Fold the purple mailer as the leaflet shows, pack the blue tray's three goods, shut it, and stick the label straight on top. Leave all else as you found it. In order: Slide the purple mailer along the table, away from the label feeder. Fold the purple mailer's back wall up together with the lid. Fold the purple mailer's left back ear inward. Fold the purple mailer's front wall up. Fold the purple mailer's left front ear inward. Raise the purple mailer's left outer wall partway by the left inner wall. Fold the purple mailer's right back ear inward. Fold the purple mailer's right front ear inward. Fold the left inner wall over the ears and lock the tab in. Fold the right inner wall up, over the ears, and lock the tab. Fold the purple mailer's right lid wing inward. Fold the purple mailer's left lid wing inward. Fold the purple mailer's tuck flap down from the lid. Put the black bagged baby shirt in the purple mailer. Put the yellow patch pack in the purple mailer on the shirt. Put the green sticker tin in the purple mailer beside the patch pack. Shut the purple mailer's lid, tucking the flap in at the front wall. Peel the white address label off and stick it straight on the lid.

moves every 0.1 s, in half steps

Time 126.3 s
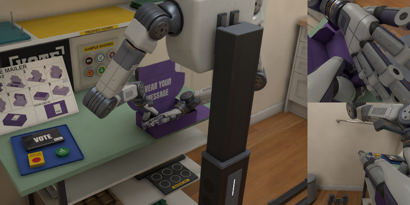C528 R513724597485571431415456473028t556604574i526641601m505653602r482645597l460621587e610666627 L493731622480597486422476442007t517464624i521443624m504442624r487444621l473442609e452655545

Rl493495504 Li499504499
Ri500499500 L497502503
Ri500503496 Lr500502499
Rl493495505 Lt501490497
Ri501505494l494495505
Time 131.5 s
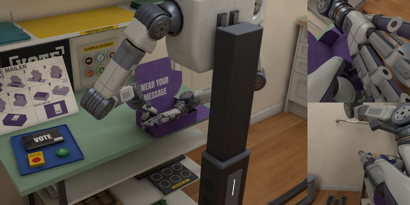C528 R513724598484571432415455473028t556604574i527640601m505653602r482645597l463625583e610666627 L493729622489599491423486438021t515471624i521435625m504435626r487435621l473433609e451653540

Rl491487511
Rl490491507 L499502501t500495500i500503501m500506500r500505500l499504500
Rl490492505 L497506503m500501500
Rl491493503 L497506503i500504500r500505500l500505500
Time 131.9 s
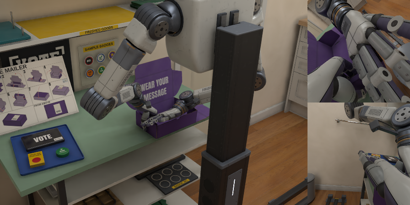C528 R512724598484572432415455473028t556604574i526641601m505653602r482645597l461621588e610666627 L493729622489599492423486438018t515469624i521436626m504437626r487437622l472435609e451654540

Ri500499500 Lt500496500i500502499r501499500l500505500
Ri500503496l492493503 Lt500498500l500505500
Rl493493504 Lt501488496i499508498m500505498r501503499
Rl493495503 Lt503475489i499516495m500509497
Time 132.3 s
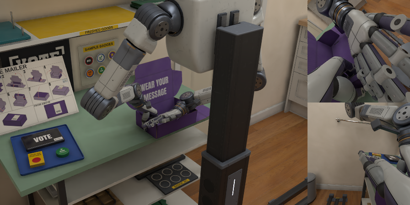C528 R513725597484572432415455472028t556604574i526639602m505653602r482645597l459620586e610666627 L493730622489599492423486438015t515466625i521437625m504436626r488437622l472441609e451654540

Lt504466482i499522491m500512495r500506498l501502500
Ri500499500l493495505 Lt504467483i499521492m500510496r500506498l501503499
Ri501503496l494496504 Lt504467483m501510496
Rl494495505 Lt504469484
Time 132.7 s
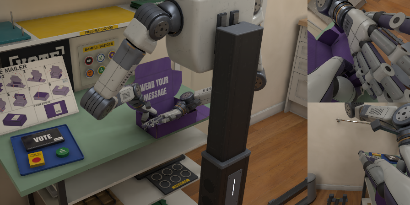C528 R513725597484571432415455473027t556604574i526639603m505653602r482645597l459622584e610666627 L493730621489599491423486438006t516462623i521442625m504441624r488441621l473443609e451654540

Rl494493506
Lm500507497r500504499
Rl495493507
R504518501i500499500
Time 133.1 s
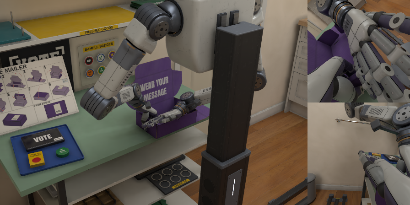C528 R513725597484571432415455473028t556604574i527641600m505653602r482645597l459622585e610666627 L493730621489599491423486438005t515462623i521442625m504441624r487441621l473443609e451654540

R504510501i500503496
R506502500i500503496l495493507 Lr501505498l500501500
R506498500l496494506
R503500500l497495505
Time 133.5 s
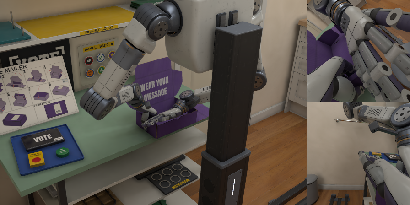C528 R514723597487570430413458474028t556604574i526640601m505653602r482645597l457618589e611666627 L493730621489599491423486438004t515461623i521442625m504441624r487442621l473443609e451654540

Rl497497503
Rl497498502
R506510500l497500500
Rl498501499
Rl499501499
Rl502500500
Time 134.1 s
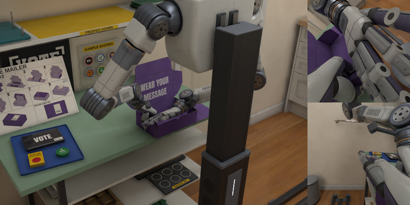C528 R513722597488570429413459474028t556604574i526640601m505653602r482645597l457622586e610666628 L493730621489599491423486438004t515461623i521442625m504441624r488442621l473443609e451654540

R504514498l500499501
R504518498l501498503
R504522498l500499501 L502500504497500503500t504471485m500505498r500504499l499502500
R506528500l500499501 L502502504493500507500
